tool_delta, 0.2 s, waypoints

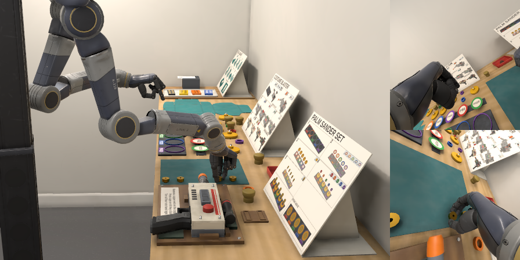R 89 608 1572, 0 100 0, 46 0 89, 17, tips 15 30 124, 23 64 125, 6 61 125, -10 40 64, -21 39 58. L -122 395 1850, 64 76 3, -76 65 -3, 0, tips 21 -44 80, 17 -48 125, 6 -44 74, -10 -40 66, -22 -39 59. Base. Camera 614, 0 27 96, 100 -1 0

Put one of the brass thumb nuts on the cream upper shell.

R500500494500500500485t501513497i499492498m500493498r500500497l501500497 L500500500t500500501i500500500m500500500r500500500l500500500 B500500500
